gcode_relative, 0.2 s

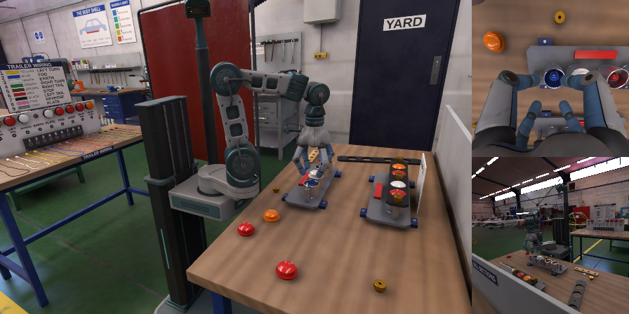R 421 86 134, 0 1 -100, 71 71 0, 58, tips 0 -38 158, 38 0 158, 0 38 158, -39 0 158. Base. Camera 642 -802 524, -48 80 -35, 87 49 -7

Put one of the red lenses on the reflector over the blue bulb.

G91 G1 X5.0 Y-46.5 Z-5.4 A0.0 B0.0 C0.0 S57.7
